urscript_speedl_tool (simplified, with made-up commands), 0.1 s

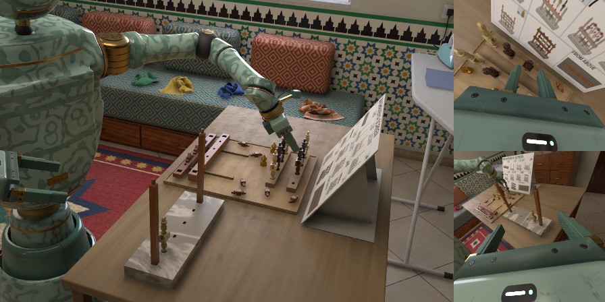R -304 488 777, 86 33 38, 40 0 -91, 110. L 236 624 1263, 57 82 6, 10 1 -99, 34. Base. Camera 752, 3 46 89, 100 -6 0

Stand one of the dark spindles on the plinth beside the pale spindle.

right: speedl(in_tool([0.000, 0.000, 0.000, 0.00, 0.00, 0.00]), a=5)
right: rq_move(0)
left: speedl(in_tool([0.003, -0.004, 0.110, -0.05, 0.00, 0.01]), a=5)
left: rq_move(176)
set_base([0.000, 0.000, 0.00])
